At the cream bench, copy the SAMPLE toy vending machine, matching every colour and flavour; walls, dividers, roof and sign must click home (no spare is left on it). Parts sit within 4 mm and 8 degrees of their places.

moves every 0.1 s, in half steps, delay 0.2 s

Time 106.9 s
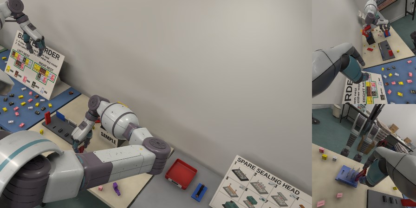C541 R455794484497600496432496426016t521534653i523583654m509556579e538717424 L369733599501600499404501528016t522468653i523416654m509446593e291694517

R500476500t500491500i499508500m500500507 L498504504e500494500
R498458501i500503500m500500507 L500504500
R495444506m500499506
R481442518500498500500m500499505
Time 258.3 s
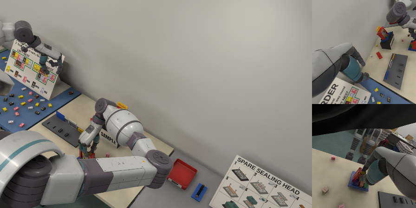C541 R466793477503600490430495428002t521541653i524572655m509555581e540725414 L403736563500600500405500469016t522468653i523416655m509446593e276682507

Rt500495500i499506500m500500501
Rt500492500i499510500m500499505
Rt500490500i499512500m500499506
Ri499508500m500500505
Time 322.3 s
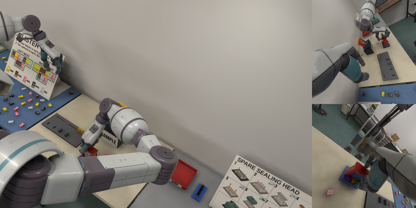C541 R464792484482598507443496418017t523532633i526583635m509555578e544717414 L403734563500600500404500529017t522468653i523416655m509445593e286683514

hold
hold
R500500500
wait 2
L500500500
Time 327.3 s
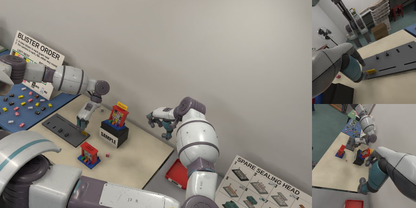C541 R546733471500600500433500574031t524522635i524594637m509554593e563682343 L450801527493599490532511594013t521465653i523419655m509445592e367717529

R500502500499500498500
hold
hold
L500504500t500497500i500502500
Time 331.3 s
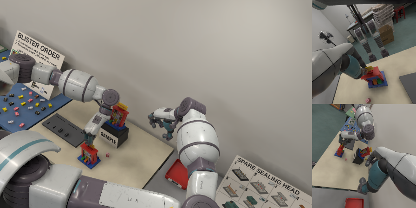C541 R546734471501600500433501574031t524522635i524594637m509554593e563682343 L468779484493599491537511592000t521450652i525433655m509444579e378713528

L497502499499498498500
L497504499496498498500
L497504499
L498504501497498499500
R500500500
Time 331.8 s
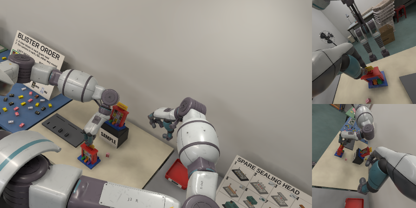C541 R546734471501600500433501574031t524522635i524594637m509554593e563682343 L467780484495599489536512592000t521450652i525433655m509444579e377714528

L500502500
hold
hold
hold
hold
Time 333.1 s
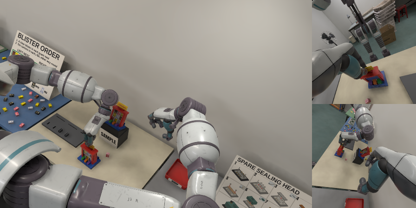C541 R546734471501600500433501574031t524522635i524594637m509554593e563682343 L467781484495599488536513593000t521450652i525433655m509444579e377715528

L500506500
L500508500
L500508500
L500506500
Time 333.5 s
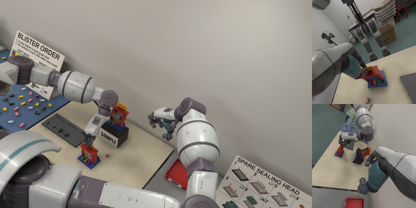C541 R546734471501600500433501574031t524522635i524594637m509554593e563682343 L467782484495599488536513593000t521450652i525433655m509444579e377716528

L500506500t504486495
L500508500
L500500500
hold
hold
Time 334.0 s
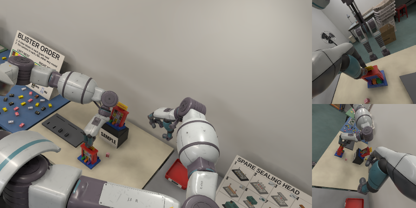C541 R546734471501600500433501574031t524522635i524594637m509554593e563682343 L467783484495599488536513593000t522451652i525434655m509444579e377716528

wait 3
Lt502490497i502511496
L500500500500502500500t500498499i500503499
Lt500501500i500499500
hold
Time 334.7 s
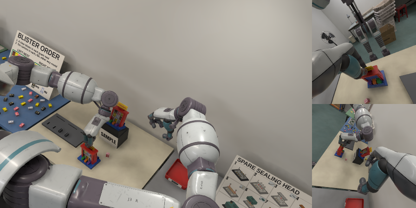C541 R546734471501600500433501574031t524522635i524594637m509554593e563682343 L467783484495599488536513593000t521451652i525433655m509444579e377716528

Lt500501500i500499500
hold
Lt501504500i500497500
Lt501509500i499491499m500501505
Lt500512500i498487499m500502508
Lt500512501i498488500m500504507
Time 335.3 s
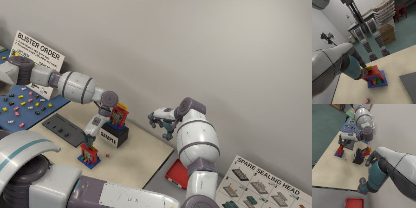C541 R546734471501600500433501574031t524522635i524594637m509554593e563682343 L467783484495599488536513592000t521455652i525430655m509444579e377716528

Lt500507501m500501506
Lm500498505
Lm500498505
Lm500500503
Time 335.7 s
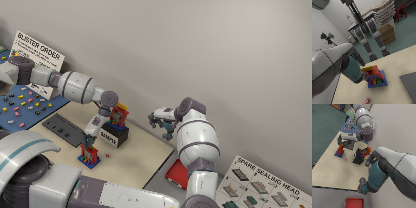C541 R546734471501600500433501574031t524522635i524594637m509554593e563682343 L467783484495599488536513592015t521467653i523417655m509447588e377716528

L500496500m500500502
L500484500m500500501
L496470501
L484450501502500499500
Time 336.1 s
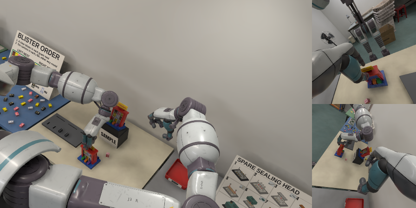C541 R546734471501600500433501574031t524522635i524594637m509554593e563682343 L467782484495599488536513592016t521468653i523417655m509446592e377715528

L465436502506500498500e462464519
L436428502509500496500e434454523
L415434502509500496500e413454521
L409444504509498496500e405462516
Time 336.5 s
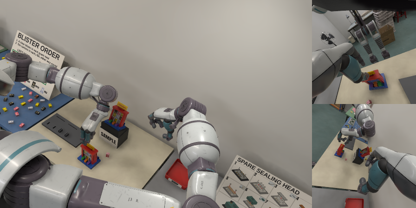C541 R546734471501600500433501574031t524522635i524594637m509554593e563682343 L462771484496600492537509593016t521468653i523417655m509445593e369708531

L416460504509500496500e413470511
L439480503506500498500e436482505
L463494503503500501500
hold
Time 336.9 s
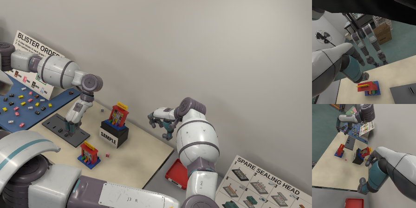C541 R545734471501600500433501574031t524522635i524594637m509554593e563682343 L444760485500600500537500593016t522468653i523417655m509445593e351702534

L497506499
hold
L500502500500500500500
hold
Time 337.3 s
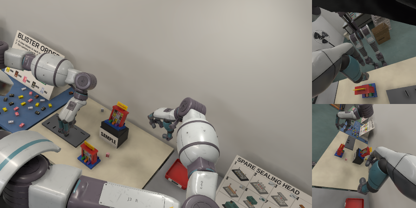C541 R546734471501600500433501574031t524522635i524594637m509554593e563682343 L442760485500600500536500593016t521468653i523417655m509445593e349702533

hold
hold
L500500500
hold
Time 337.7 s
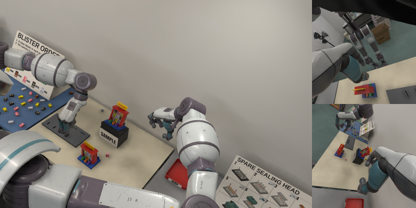C541 R546734471501600500433501574031t524522635i524594637m509554593e563682343 L441761485500600500536500593016t521468653i523417655m509445593e349702533

hold
hold
hold
hold
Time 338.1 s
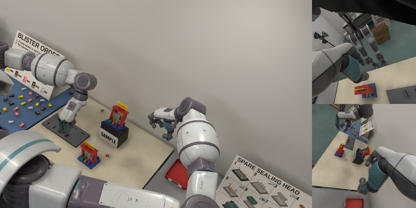C541 R546734471501600500433501574031t524522635i524594637m509554593e563682343 L441761485500600500536500593016t521468653i523417655m509445593e349702533

hold
hold
hold
hold
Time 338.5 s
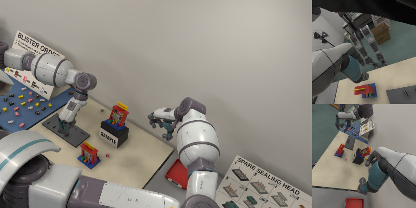C541 R546734471501600500433501574031t524522635i524594637m509554593e563682343 L441761485500600500536500593016t521468653i523417655m509445593e349702533

done
